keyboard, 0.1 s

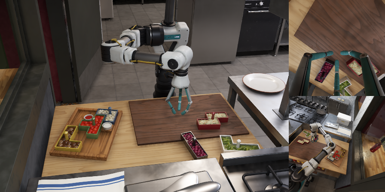R 167 788 1180, 1 100 0, 94 -1 33, 30, tips 0 -21 199, 18 11 199, -19 11 200. Base. Camera 1683, 0 51 86, 100 0 0

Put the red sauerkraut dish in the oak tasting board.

> d27 w6 q1
